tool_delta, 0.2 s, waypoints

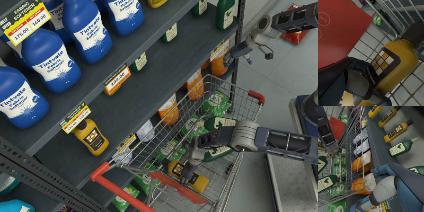R 165 1106 790, 0 100 0, -100 0 -3, 81, tips 13 -10 103, 18 89 104, 3 90 105, -11 90 102. L -91 1551 463, -3 100 -5, 58 6 82, 81, tips 12 8 104, 18 -88 105, 3 -84 106, -11 -87 102. Camera 2085, -13 87 48, 99 15 0

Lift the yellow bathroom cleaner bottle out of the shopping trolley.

R500500500 L499500503500500500500t500500500i500503501m500495499r500500500
